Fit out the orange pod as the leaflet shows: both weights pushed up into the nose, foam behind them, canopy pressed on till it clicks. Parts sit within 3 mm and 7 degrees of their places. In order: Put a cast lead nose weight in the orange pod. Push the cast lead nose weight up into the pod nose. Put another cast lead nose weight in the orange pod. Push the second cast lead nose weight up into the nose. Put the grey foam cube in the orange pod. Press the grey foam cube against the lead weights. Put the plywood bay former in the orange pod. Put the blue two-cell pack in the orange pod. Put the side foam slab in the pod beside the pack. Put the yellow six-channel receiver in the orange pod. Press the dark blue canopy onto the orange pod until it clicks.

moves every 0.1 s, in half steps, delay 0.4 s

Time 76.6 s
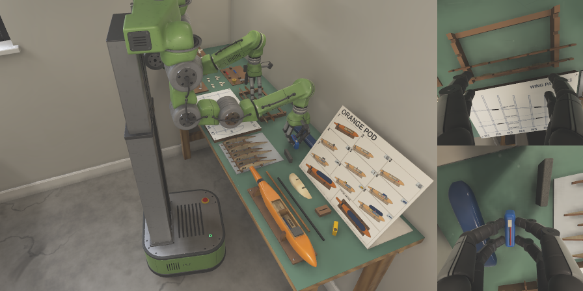C541 R577742539500600500402500480014t518485646i518515646m482514646r482484646e503690519 L536725615500600500514500401126t518574647i518426647m482426647r482574647e464688607

R486450407500496500500
R478464380500494500500
R474476366500494500500
R471484361500494500500
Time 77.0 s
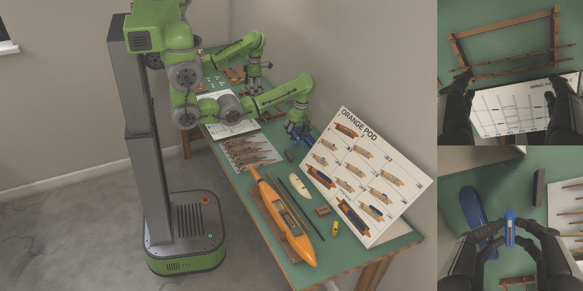C541 R577734537500600500402500480014t518485646i518515646m482514646r482484646e504687518 L536725615500600500514500401126t518574647i518426647m482426647r482574647e464688607

R469484361498492500500
R467482361498492500500
R465482364498492502500
R465484362498492502500
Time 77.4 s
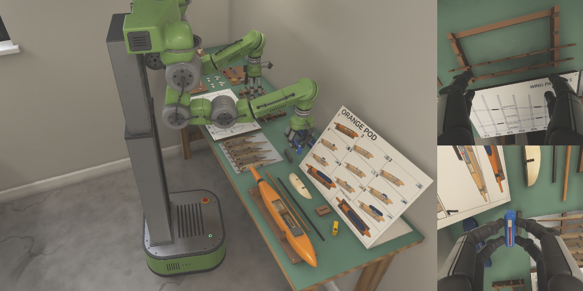C541 R573727512501600501403501476014t518485646i518515646m482514646r482484646e498683510 L536725615500600500514500401126t518574647i518426647m482426647r482574647e464688607

R465482364498492500500
R463482362498492498500
R460482364498492500500
R456482367498492500500
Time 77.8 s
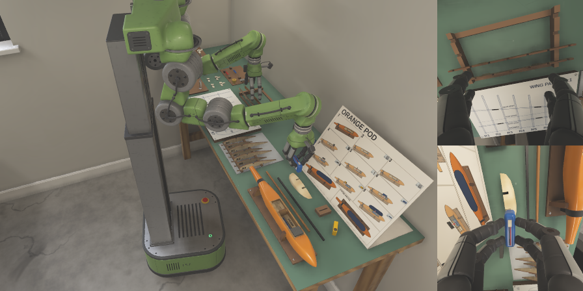C541 R567724483500600501404501471014t518485646i518515646m482514646r482484646e494680502 L536725615500600500514500401126t518574647i518426647m482426647r482574647e464688607

R454482371498492500500
R459490385
R467498398498496500500
R473508413
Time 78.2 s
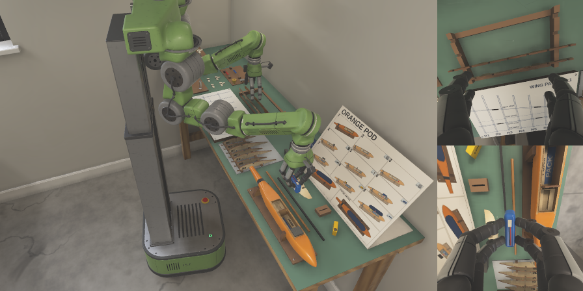C541 R559721455500600501406501466014t518485646i518515646m482514646r482485646e493677493 L536725615500600500514500401126t518574647i518426647m482426647r482574647e464688607

R479510430
R488506461
R496500486
hold
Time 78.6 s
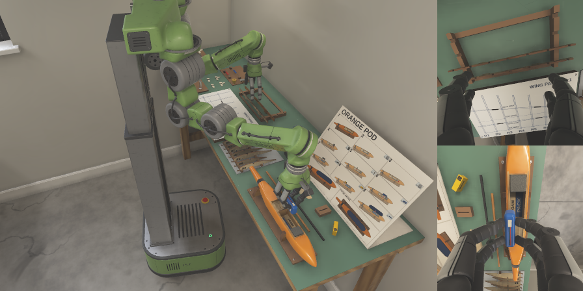C541 R552720432500600501407501462014t518485646i518515646m482514646r482485646e495673482 L536725615500600500514500401126t518574647i518426647m482426647r482574647e464688607

hold
hold
hold
R498498502
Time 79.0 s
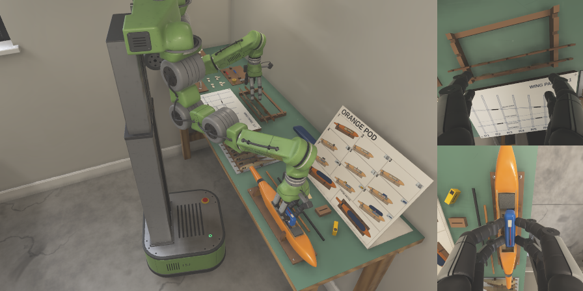C541 R550721424500600501408500462014t518485646i518515646m482514646r482485646e496673477 L536725615500600500514500401126t518574647i518426647m482426647r482574647e464688607

hold
hold
hold
R497500505t500513494i500482492m500481492
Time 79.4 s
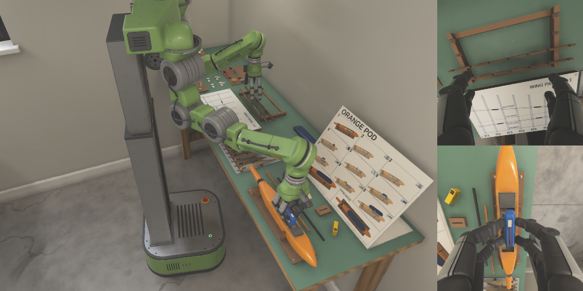C541 R550721424500600500408500462014t518485646i518515646m482514646r482485646e496673477 L536725615500600500514500401126t518574647i518426647m482426647r482574647e464688607

R496504503500500498500
R496508503
R496508501
R496508503
R498508502
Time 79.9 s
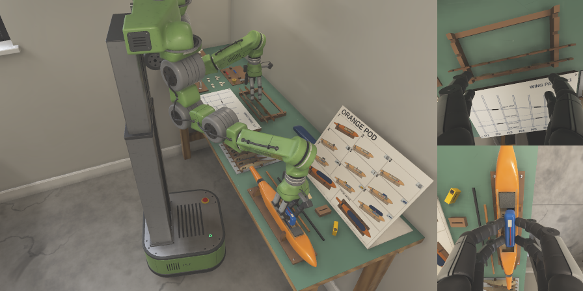C541 R550722425500600500408500462014t518485646i518515646m482514646r482485646e496673478 L536725615500600500514500401126t518574647i518426647m482426647r482574647e464688607

R498510502
R498508502
R496508503
R496508501
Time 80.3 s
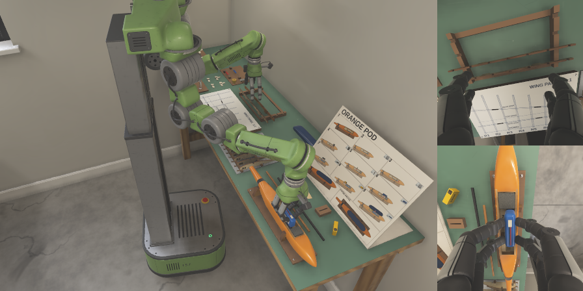C541 R550724424501600500408501462014t518485646i518515646m482514646r482485646e495675478 L536725615500600500514500401126t518574647i518426647m482426647r482574647e464688607

R498508500
R498508502
R498508502
R498508502
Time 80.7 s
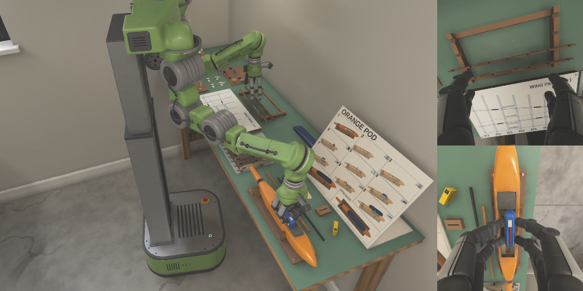C541 R550726425501600500408501462014t518485646i518515646m482514646r482485646e495676478 L536725615500600500514500401126t518574647i518426647m482426647r482574647e464688607

R498506500
R496508503
R496506503
hold
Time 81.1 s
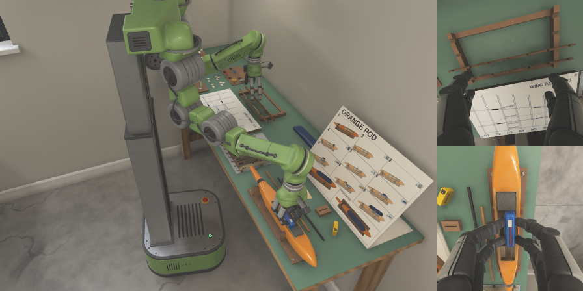C541 R550729424501600500408501462014t518485646i518515646m482514646r482485646e495678478 L536725615500600500514500401126t518574647i518426647m482426647r482574647e464688607

hold
hold
R498498502t500507497i500489496m500489496r500511496
Rt500501500i500499500m500499500r500501500
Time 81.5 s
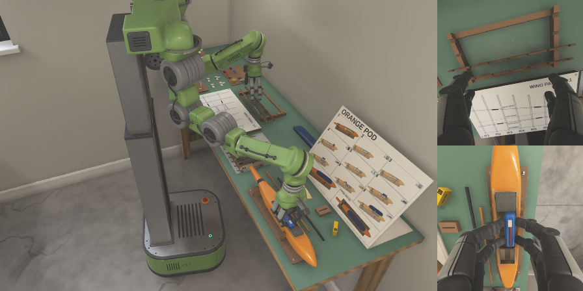C541 R550730424501600500408501462014t518485646i518515646m482514646r482485646e495679478 L536725615500600500514500401126t518574647i518426647m482426647r482574647e464688607

Rt500499500i500501500m500501500r500499500
Rt500499500i500501500m500501500r500499500
Rt500498500i500502500m500502500r500499500
Rt500498500i500502500m500502500r500498500
Rt500497500i500503500m500504500r500497500
Rt500499500
Rt500499500m500503500
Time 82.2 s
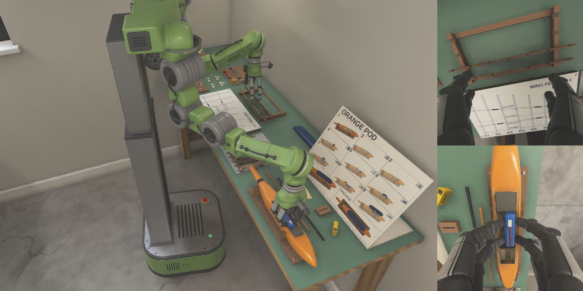C541 R550730425501600500408501462018t518483646i518517647m482516647r482482647e495679478 L536725615500600500514500401126t518574647i518426647m482426647r482574647e464688607

hold
Rt500499500
hold
hold
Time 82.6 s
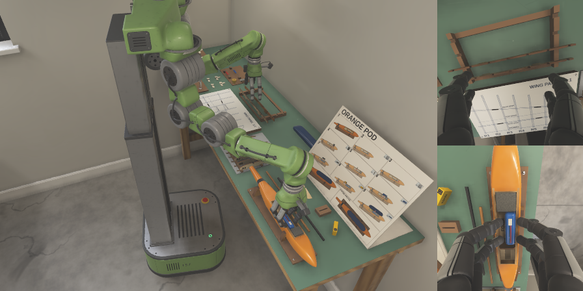C541 R550730425501600500408501462023t518481646i518520647m482519647r482480647e495679478 L536725615500600500514500401126t518574647i518426647m482426647r482574647e464688607

R504472512
R514452528500502500500
R534464568500506500500
R548492604500508500500e510520543 Le500498500
R548508628500508500500
R539510636500506500500
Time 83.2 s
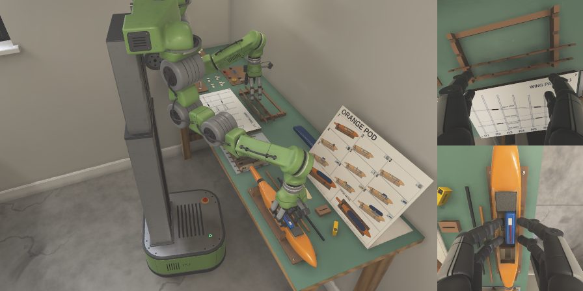C541 R550729425501600500408501462024t518480646i518520647m482521647r482479647e495678479 L536725615500600500514500401126t518574647i518426647m482426647r482574647e464688607

R529508639500506500500
R523508638502506502500
R521508640502506502500
R521508638502506500500
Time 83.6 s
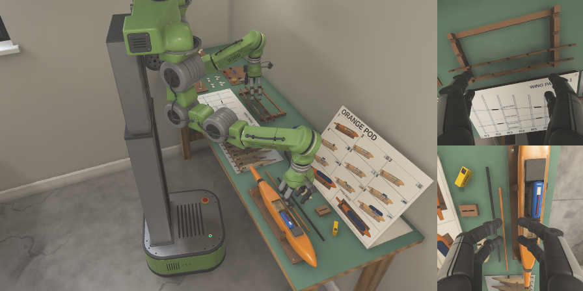C541 R559725444501600500406501466024t518480646i518520647m482521647r482479647e496680487 L536725615500600500514500401126t518574647i518426647m482426647r482574647e464688607

R519510641502506500500
R515510639502506500500
R510510636502506500500e503506536
R505514627e503510534 Le500498500
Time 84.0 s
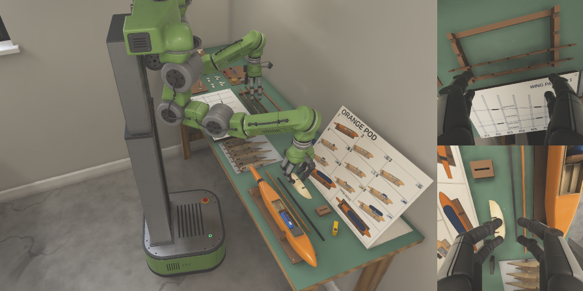C541 R565727473500600499404500470024t518480646i518520647m482521647r482479647e494684498 L536725615500600500514500401126t518574647i518426647m482426647r482574647e464688607

R497526604502502500500
R491534574502502500500
R492524540
R494510513
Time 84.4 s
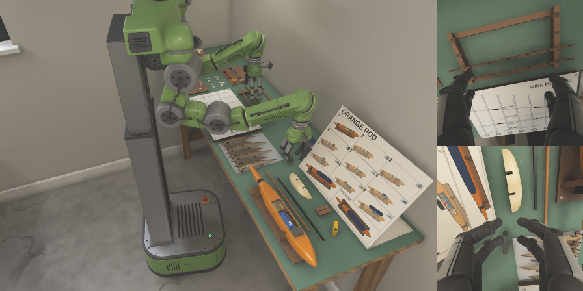C541 R568730502500600499403500475024t518480646i518520647m482521647r482479647e493687506 L536725615500600500514500401126t518574647i518426647m482426647r482574647e464688607

hold
hold
hold
hold
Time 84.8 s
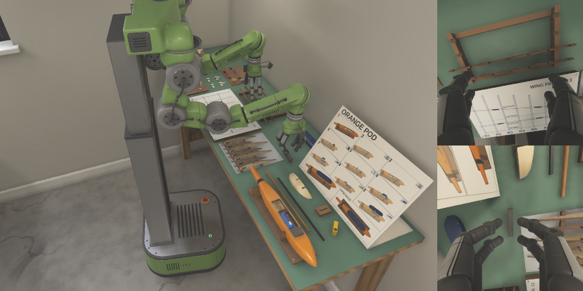C541 R567735518500600499403500476024t518480646i518520647m482521647r482479647e493691511 L536725615500600500514500401126t518574647i518426647m482426647r482574647e464688607

hold
R500498498
hold
hold
hold
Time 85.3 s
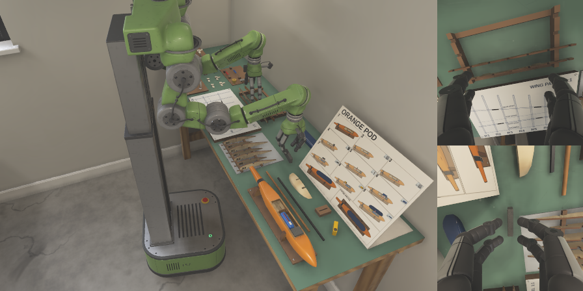C541 R567735518500600500403500476024t518480646i518520647m482521647r482479647e492691511 L536725615500600500514500401126t518574647i518426647m482426647r482574647e464688607

R496520499500502500500
R496538499500504500500
R498542498
R500532500
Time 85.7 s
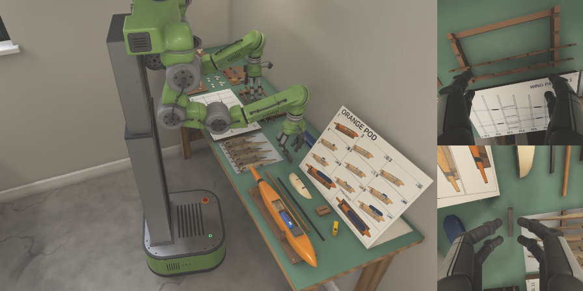C541 R567735518500600500403500476024t518480646i518520647m482521647r482479647e493691511 L536725615500600500514500401126t518574647i518426647m482426647r482574647e464688607

R498518500
hold
hold
hold
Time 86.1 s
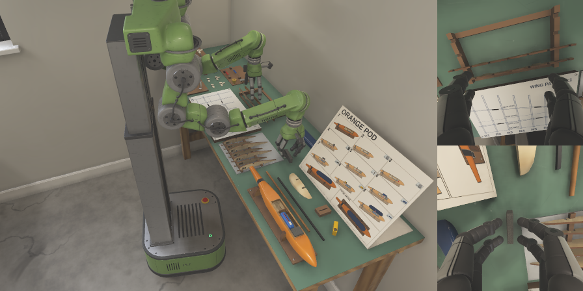C541 R567742518500600500403500478024t518480646i518520647m482521647r482479647e492694510 L536725615500600500514500401126t518574647i518426647m482426647r482574647e464688607

hold
Rt500505500i500495500m500494500r500506500
Rt500510500m500489500
Rt500505500i500495500m500495500r500506500
Rt500505500i500495500m500494500r500506500
Ri500495500r500505500
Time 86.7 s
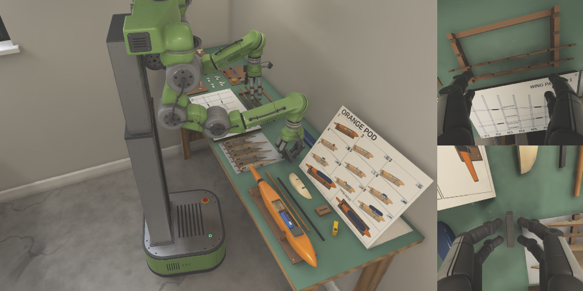C541 R567744518500600500403500478024t518480646i518520647m482521647r482479647e492695510 L536725615500600500514500401126t518574647i518426647m482426647r482574647e464688607

Ri500497499m500496499r500503499
R498500500t500505498i500493497m500492496r500508496
Rt500508496i500488494m500487494r500512494
Rm500487494r500513494
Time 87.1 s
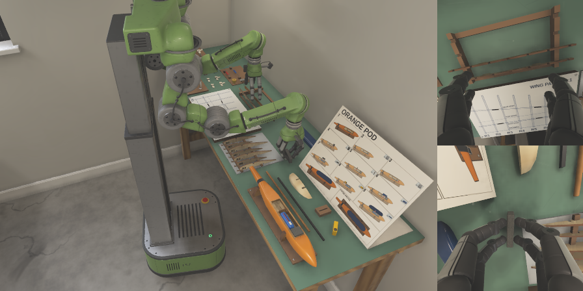C541 R567744518500600500403500478012t518487647i518515647m482513647r482486647e492695510 L536725615500600500514500401126t518574647i518426647m482426647r482574647e464688607

Rr500511495
Rm500489495
Ri500491497m500490496
hold
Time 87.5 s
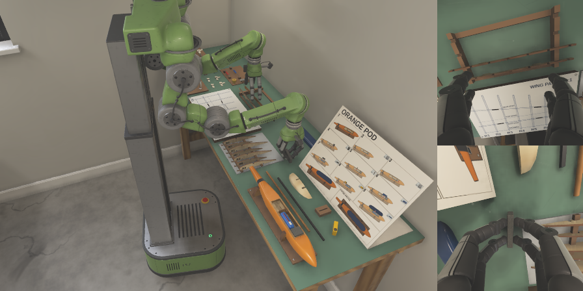C541 R567744518500600500403500478007t518489646i518512646m482511646r482488646e492696510 L536725615500600500514500401126t518574647i518426647m482426647r482574647e464688607

R499482496
R501450492
R501434464
R496440422500496500500
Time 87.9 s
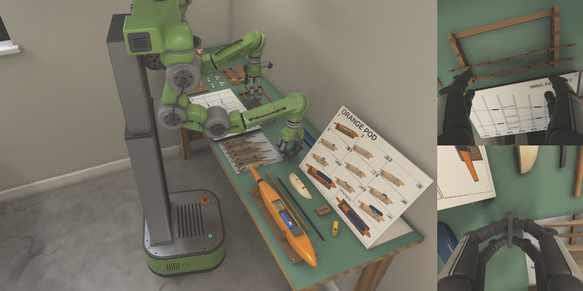C541 R567744518500600500403500478004t518490645i518511645m482509645r482489645e492696510 L536725615500600500514500401126t518574647i518426647m482426647r482574647e464688607

R491458384500494500500
R486470365500492500500
R483476357500490500500e500482462
R480478355500490500500e506486459
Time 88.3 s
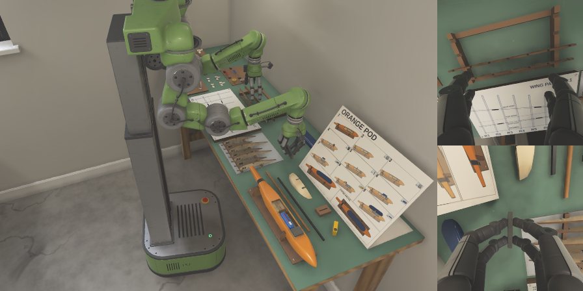C541 R567736515500600500403500478004t518490645i518511645m482509645r482489645e492691510 L536725615500600500514500401126t518574647i518426647m482426647r482574647e464688607

R478478356498490498500e512488456
R477476358498490498500e515484451
R473476358498490500500e516480447
R469474359498490500500
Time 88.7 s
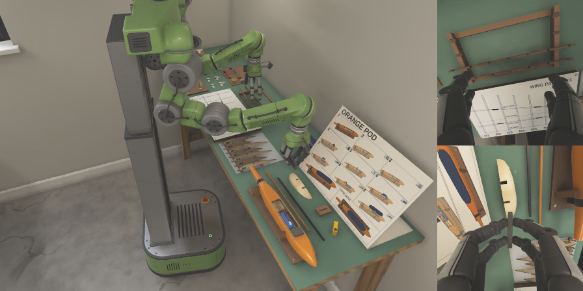C541 R565729489500600501404501472004t518490645i518511645m482509645r482489645e492686502 L536725615500600500514500401126t518574647i518426647m482426647r482574647e464688607

R468480367498490498500
R470490381
R477500398498496500500
R483508416
